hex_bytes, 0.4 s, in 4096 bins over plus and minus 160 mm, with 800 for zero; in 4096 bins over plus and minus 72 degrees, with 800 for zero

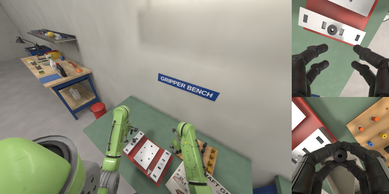R 210 713 280, 0 100 1, 96 -1 28, 0, tips 19 -3 145, 18 7 145, -18 3 144, -18 -4 145. L -137 671 358, -1 100 0, -33 -1 -95, 46, tips 18 31 147, 18 -31 146, -18 -31 146, -18 31 146. Base. Camera 892, 0 64 77, 100 0 0

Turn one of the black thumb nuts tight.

6E539E78480B805601FFF8008008008008008008008008008008008009187849B07FC80053CA1A800800800800800800800800800800800800800800800
